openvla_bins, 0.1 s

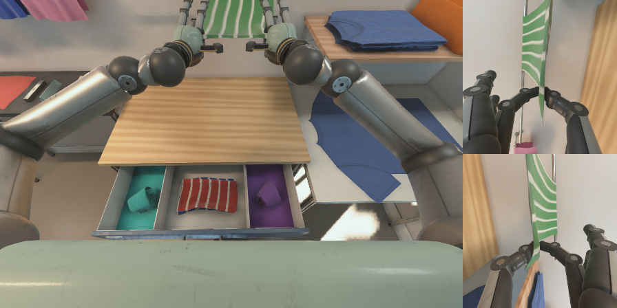R 105 -359 518, -20 -74 64, -1 -65 -76, 0, tips 0 -8 142, 23 78 145, 0 4 143, -23 87 141. L -90 -357 523, 21 -74 64, 1 65 76, 0, tips 0 8 143, 23 -78 145, 0 -4 144, -23 -78 145. Base. Head 0 57. Camera 1450, 0 -54 -84

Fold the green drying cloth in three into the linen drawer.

128 128 128 128 128 128 0 128 128 128 128 128 128 128 128 128 128 128 128 128 128 128 128 128 128 0 128 128 128 128 128 128 128 128 128 128 128 128 107 138 128 128 128
